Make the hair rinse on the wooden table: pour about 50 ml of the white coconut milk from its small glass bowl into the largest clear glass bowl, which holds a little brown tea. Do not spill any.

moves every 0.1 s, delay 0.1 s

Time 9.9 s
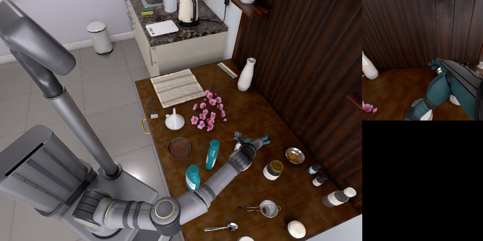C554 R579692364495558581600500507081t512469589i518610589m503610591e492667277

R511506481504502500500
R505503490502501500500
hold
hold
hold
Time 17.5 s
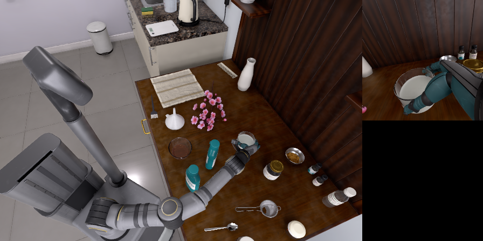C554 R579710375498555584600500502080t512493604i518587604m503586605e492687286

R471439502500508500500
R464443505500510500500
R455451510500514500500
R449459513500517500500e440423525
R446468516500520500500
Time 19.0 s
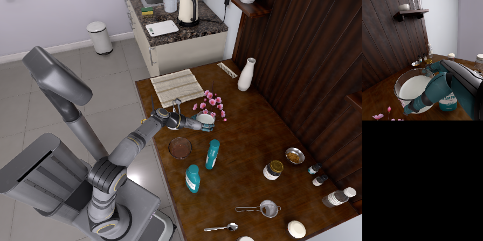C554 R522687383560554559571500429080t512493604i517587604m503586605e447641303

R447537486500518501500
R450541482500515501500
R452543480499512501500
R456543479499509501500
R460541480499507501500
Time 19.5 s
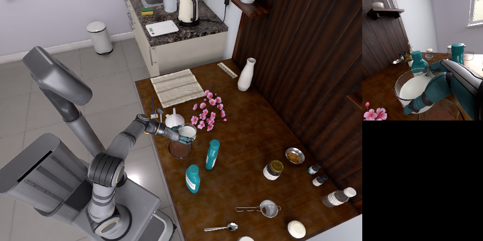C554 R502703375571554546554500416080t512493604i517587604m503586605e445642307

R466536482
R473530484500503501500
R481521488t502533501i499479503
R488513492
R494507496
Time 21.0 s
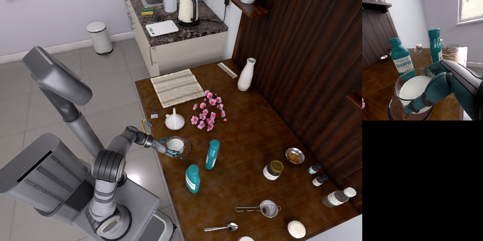C554 R490716369572555542550500414080t512493604i517587604m503585605e446643310

R500499499499500501500
R500499499498500503500
R501500499496500507500
R502502500495500510500
R504504501493500513500
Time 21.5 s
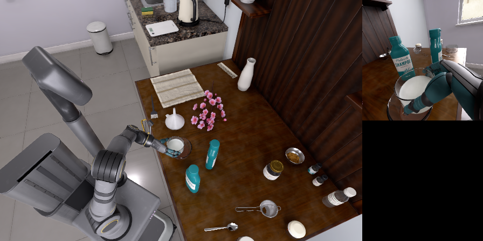C554 R491717369569560540550500414080t512493604i517587604m503585605e446643310

R505505502492500515500
R507506503491500516500
R508506504491499517500
R509505504490499518500i500480503m501485501
R508504503490500519500
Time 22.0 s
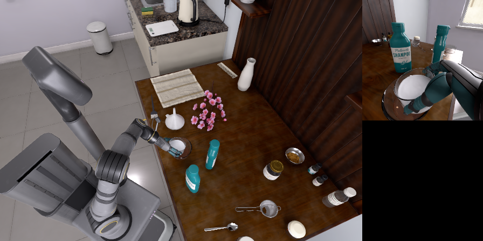C554 R493720370553579531551500414080t512493604i517587604m503585606e450645310

R507502502490500518500
R505500501491500517500
R504499500493500513500
R503499500495500510500
R502499500496500506500
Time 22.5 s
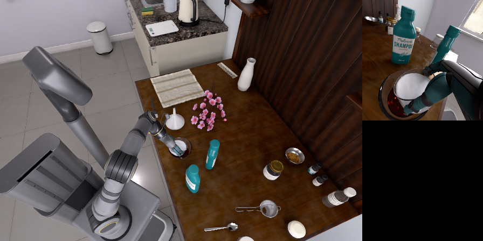C554 R494721371533592520550500414080t512493604i518587604m503585606e455648312

R501499500497500505500
R501499500498500504500
R501499500498500504500
R502499499498500504500
R501499499498500504500
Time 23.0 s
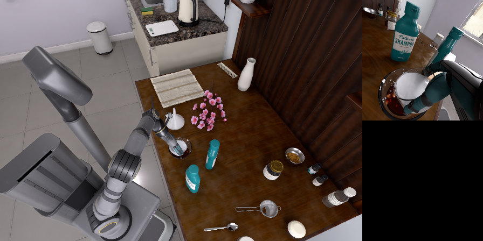C554 R495721371527595516550500414080t512493604i518587604m504585606e457649313

R502499499498500504500
R501499500497500505500
R502499500497500505500
R502499500497500505500
R502500500498500505500
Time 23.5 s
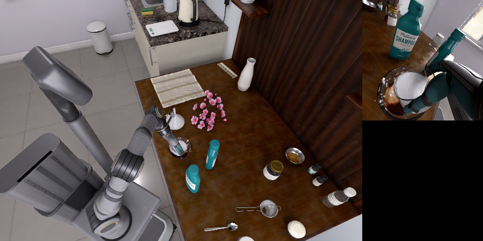C554 R495721372521597512550500414080t512493604i518587604m504585606e458651314

R502500499497500505500
R502499500497500506500
R502498500497500506500
R502499500497500506500t501532501m499484500
R502499500497500506500
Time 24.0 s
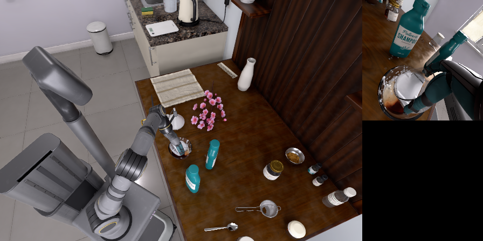C554 R495722372512599507550500414080t512493604i518587604m503585606e461653315

R503499500496500507500
R503499500496500507500
R503499500496500507500
R503499500496500507500
R503498500496500507500
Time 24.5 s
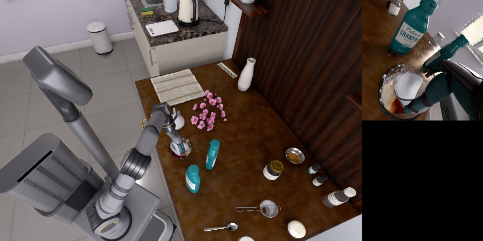C554 R496722372503600502550500414080t512493604i517587604m503585606e463656318

R503498500497500506500
hold
hold
hold
hold
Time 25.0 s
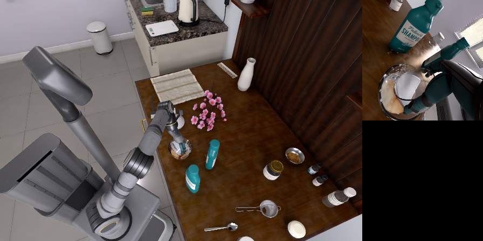C554 R497721372497600499550500414080t512493604i517587604m503585606e464658319

hold
hold
R499499499501500498500
R498500498502500496500
R496500497505500491500
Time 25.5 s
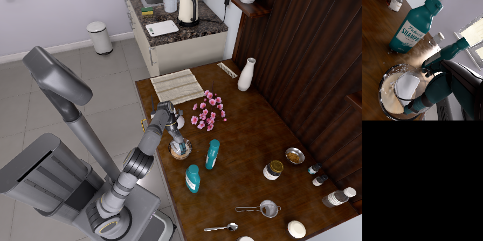C554 R496721372499600500550500414080t512493604i517587604m503585606e464658319

R495500496507500487500
R494499495509500484500
R494499495510500482500
R494498495511500482500t500532502i500481503m501484501
R494498496511500481500
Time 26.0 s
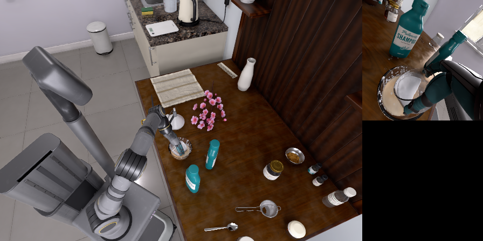C554 R495722371521597512550500414080t512493604i517587604m503585606e459651314

R494498496511500481500
R495498497511500481500
R495498496511500481500
R494497495511500481500
R492496494511500481500
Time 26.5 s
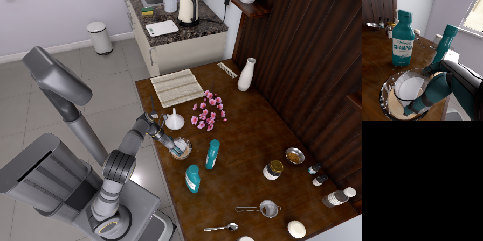C554 R493721371546585527550500414080t511492604i518586605m503585607e452646310

R491494494511500481500
R491494494511500481500
R492494494511500481500
R494495495510500482500
R496495497510500483500
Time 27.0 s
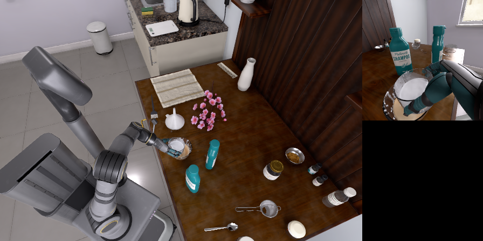C554 R491718369567563539551500414080t511492604i518586605m503585607e446643310

R498497498508500486500
R499498498506500490500
hold
hold
Rt502533502i500482503m500485500
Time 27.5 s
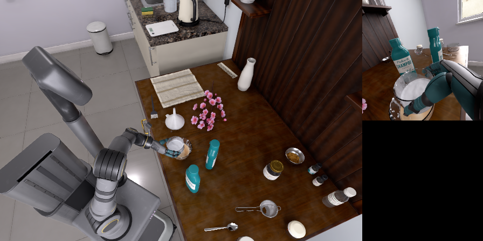C554 R490717369574550544551500414080t511492604i518586605m503585607e446644311

hold
hold
hold
hold
hold
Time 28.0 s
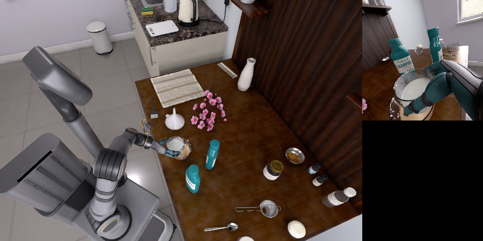C554 R490717369574551544551500414080t511492604i518586605m503585607e446644312

R503497501t503533502
R506493504
R512486509500499500500
R518478514500498500500
R527470518500496500500
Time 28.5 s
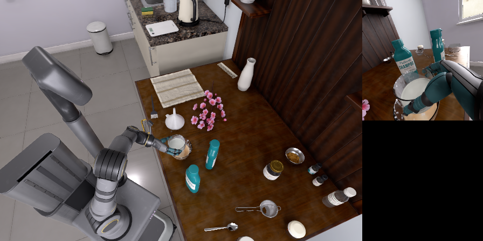C554 R493714372574551544552500414081t512492604i518586605m503585607e447644311

R534463522500494500500
R541459523500492500500
R546456523500489500500
R550456520500487500500
R553457517500484500500
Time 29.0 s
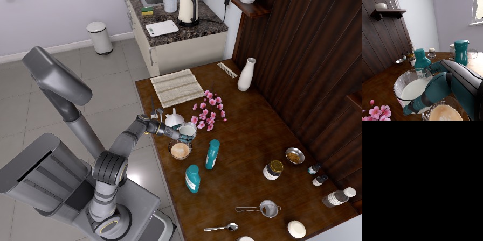C554 R510698382568552552561500421081t512492604i518586605m503584607e448643307

R556460513500482500500
R559463509500480500500
R562469503500478500500
R562475498500477500500
R561483492500476500500
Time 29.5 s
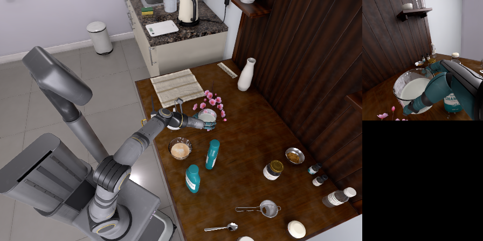C554 R534683387550553569581500441081t512492604i518586605m503584607e452643302

R559489488500476500500
R558497484499475500500
R558505481499475500500
R558515479499476500500
R558523477500477500500
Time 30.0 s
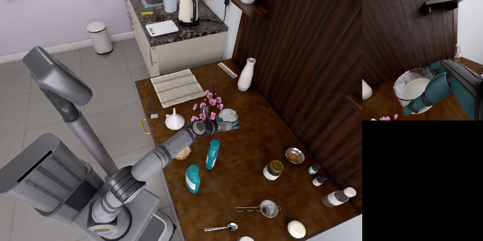C554 R557683383523555580596500473081t512492604i518586605m503584607e466649295

R555532477501479500500
R551541477501481500500
R543550481501485500500
R535558486501488500500
R526564492501492500500
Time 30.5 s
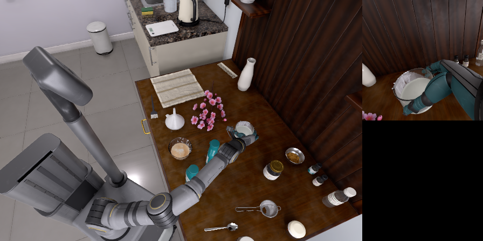C554 R577700375501555584600500498080t512492604i518586605m503584607e489679285

R519567496500494500500
R512565498
R507561500500498499500
R504551500
R502541500
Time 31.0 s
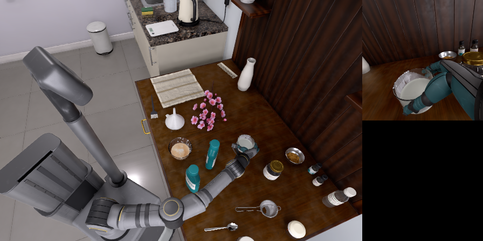C554 R582727375497554584600500504080t512492604i518586605m503584607e493699288

R501529500500500500500
R500520499
R500513499
R500508499
R499505499
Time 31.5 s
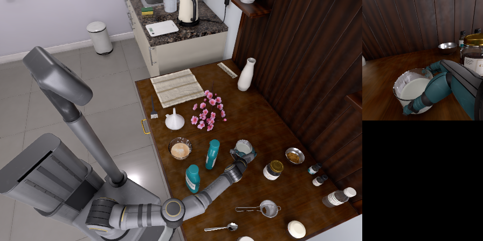C554 R583736375497554584600500504080t512492604i518586605m503584607e493705289

R499503500
R499502499
R500502500
R500501499
hold
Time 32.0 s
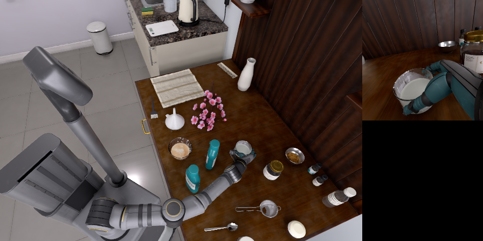C554 R583738375497554584600500504080t512492604i518586605m503584607e493706290

hold
Rt501516503i499491502m500492501
Rt499500500i499500500m499500500
Rt500499500i500501500m500501500
Rt500499500i500501500m500502500
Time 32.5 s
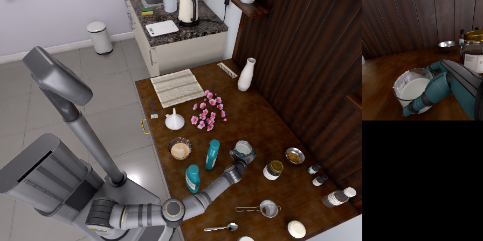C554 R583738375497554584600500504081t512489603i518588604m503586607e493706290

Ri500501500m500502499
R499500500t500499500i500501500m500503499
Rt500494496i500507496m500509495
Rt500492495i499509494m500510495
Rt500492495i499509494m500506497
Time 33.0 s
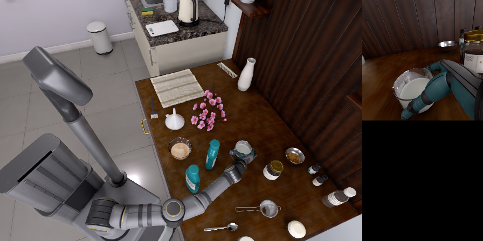C554 R583738375497554584600500504081t512482599i518594602m504594603e493706290

Rt500495496i499506495
R500499499t500499500i500503498
Rt500502502i500497500
Rt500503502
Rt500503501m500501500
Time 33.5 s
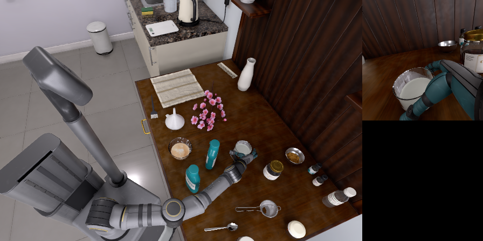C554 R583738375497554584600500504081t513480599i517597600m504596602e493706290

hold
hold
R500498498t499496497i500505497m500504496
R500495495t498496497
R500489488t499495497i500506497m500505496
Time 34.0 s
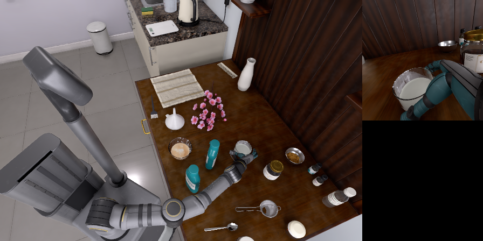C554 R583738374497554584600500504081t512479598i517599598m503599599e493706289

R499482481t501494496i500505496m500506496
R500473474t502494495i500505496m500506496
R499465469t501493494i500508494m500508494e497477471
R499460468e496476472
R499461471t500497497e495476477
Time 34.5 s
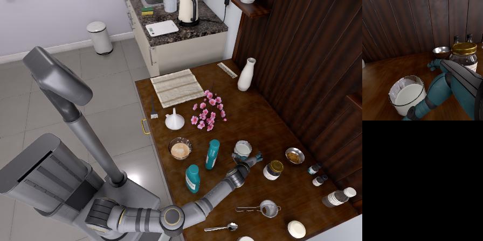C554 R583727365497554584600500504081t513471591i518609591m503609592e493699279

R499468478t500498498e496484484
R499477485
R499486491
hold
hold
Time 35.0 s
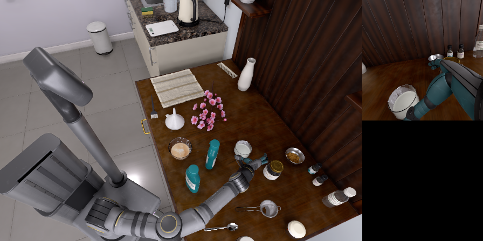C554 R583718358497554584600500504081t513469589i518610590m503610591e492694275

hold
R499499499
hold
hold
hold
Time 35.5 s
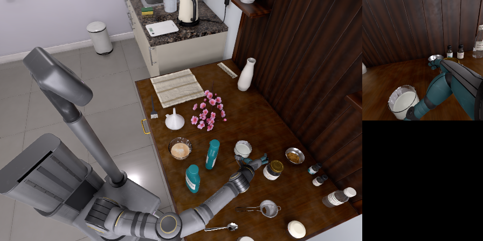C554 R583718358497554584600500504081t513469589i518610590m503610591e492694274

hold
hold
hold
hold
hold
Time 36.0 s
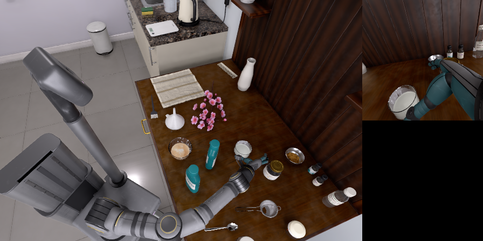C554 R583718358497554584600500504081t513469589i518610590m503610591e492694274

hold
hold
hold
hold
hold
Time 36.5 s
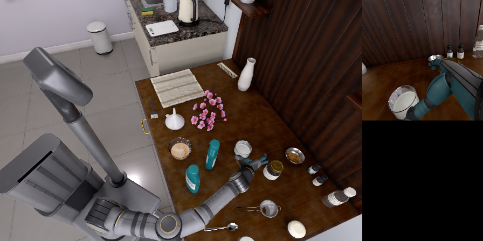C554 R583718358497554584600500504081t513469589i518610590m503610591e492694274

hold
hold
hold
hold
hold
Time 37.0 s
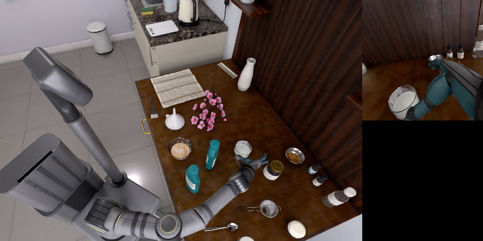C554 R583718358497554584600500504081t513469589i518610590m503610591e492694274

hold
hold
hold
hold
hold
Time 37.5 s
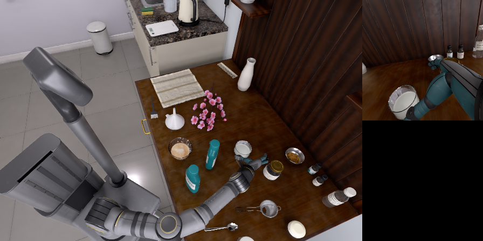C554 R583718358497554584600500504081t513469589i518610590m503610591e492694274

done
